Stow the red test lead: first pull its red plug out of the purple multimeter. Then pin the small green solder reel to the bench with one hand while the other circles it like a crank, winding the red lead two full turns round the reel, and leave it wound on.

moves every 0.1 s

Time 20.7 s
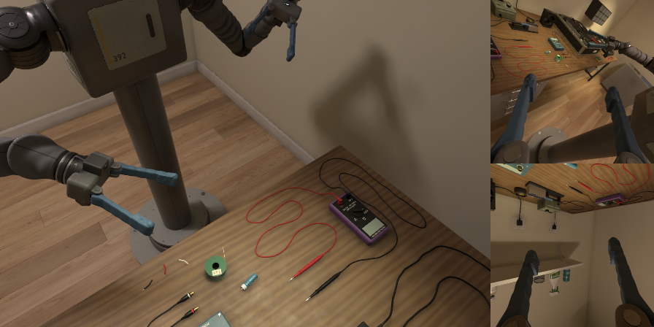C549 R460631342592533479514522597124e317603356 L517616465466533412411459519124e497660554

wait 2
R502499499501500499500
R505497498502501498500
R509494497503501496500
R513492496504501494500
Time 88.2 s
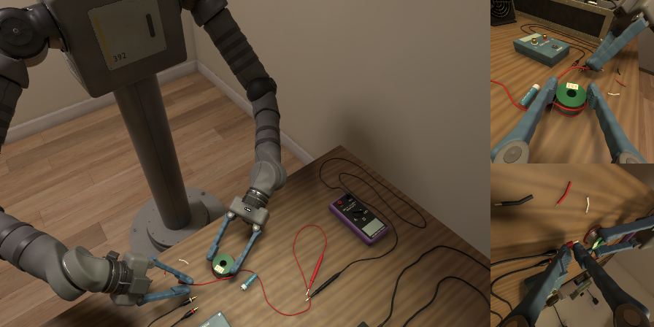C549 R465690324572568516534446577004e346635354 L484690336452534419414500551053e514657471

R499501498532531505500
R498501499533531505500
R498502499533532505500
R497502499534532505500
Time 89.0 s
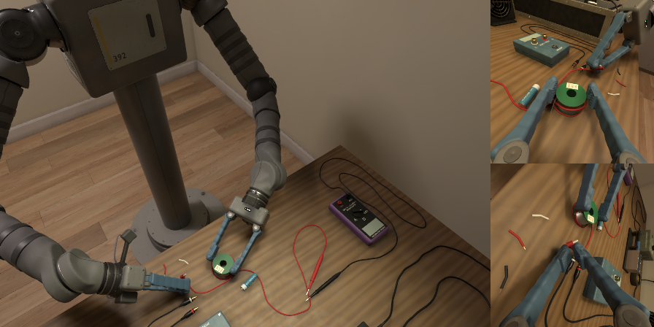C549 R463692324575564514566428477004e344639357 L484690336452534419414500551053e514657471

R498503503535530505500
R498503503534529505500
R498503503533528505500
R498502503532527504500e497509508
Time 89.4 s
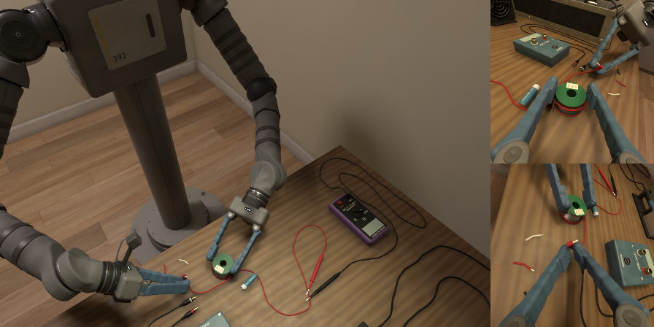C549 R463693325577563514552451430004e342641359 L484690336452534419414500551053e514657471

R498503504531525504500
R499502504529524504500
R499502504528523504500
R500501503526521503500
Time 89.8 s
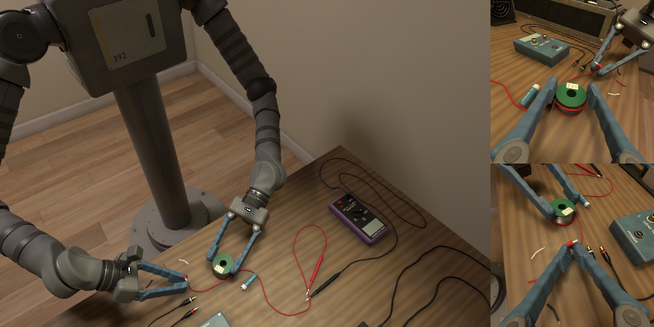C549 R462694326578561513529482406004e341644362 L484690336452534419414500551053e514657471

R499502503523518502500
R500501502516512501500
R500500501508506501500
hold
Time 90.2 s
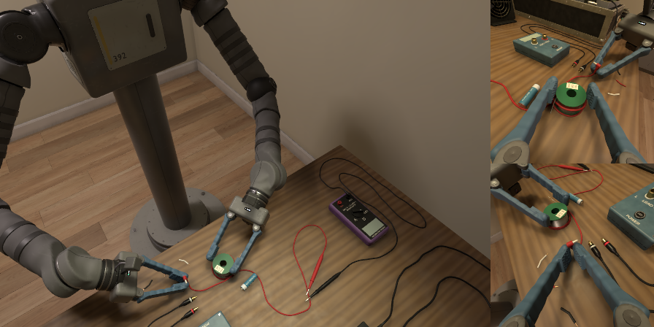C549 R462694327579560513516500401004e341645363 L484690336452534419414500551053e514657471

hold
hold
R497500501500502500500
R494500502500503500500
R491501504500505500500
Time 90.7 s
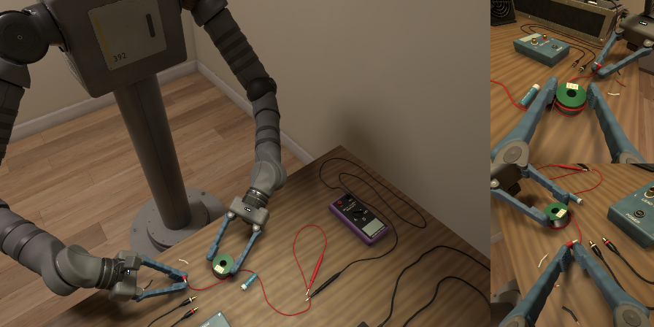C549 R461694327579560512514500401004e339645364 L484690336452534419414500551053e514657471

R491501505500506500500
R493501507500507500500
R495500507500506500500
R497501506500505500500
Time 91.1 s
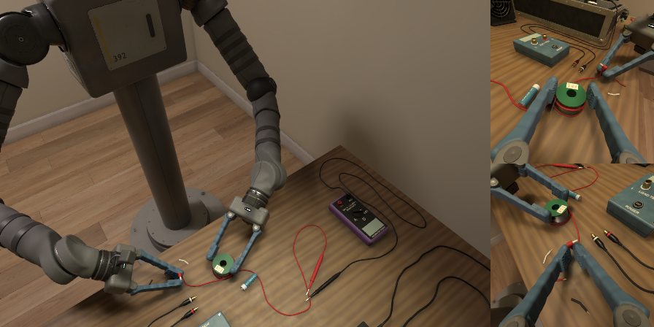C549 R459694329580560506507500400004e334645366 L484690336452534419414500551053e514657471

R498501504
R498501502500502500500
hold
hold
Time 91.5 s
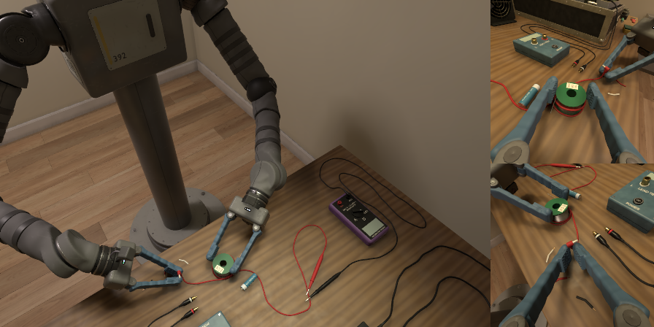C549 R458694331580560503504500400004e333645367 L484690336452534419414500551053e514657471

hold
R500500500500500500538
R500501500
hold
R500501499
R500500498
R500500497
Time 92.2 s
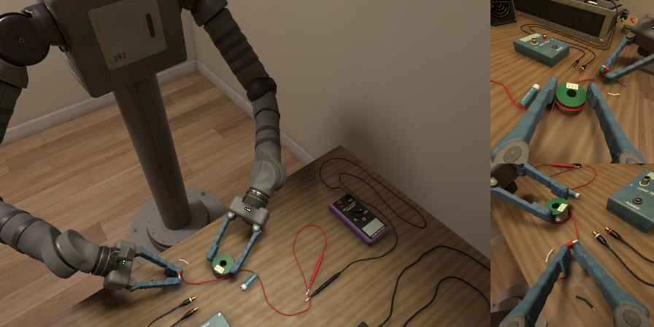C549 R458695330580560503504500400004e333645367 L484690336452534419414500551053e514657471

R501500496
R501500495
hold
hold
